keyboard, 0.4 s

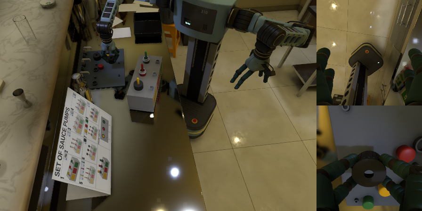R -302 924 1076, 0 100 -1, -99 0 -12, 29, tips 19 -23 130, 19 23 130, -19 23 130, -19 -23 130. L 380 662 634, 0 100 0, -96 0 -27, 112, tips 19 66 131, 19 -66 131, -19 -66 131, -19 66 131. Base. Camera 1000, 0 80 60, 100 0 0

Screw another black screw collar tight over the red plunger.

R> d41 r77 s38 q14 x16 thumb 0 4 -2 index 0 -4 -2 middle 0 -4 -2 ring 0 5 -3
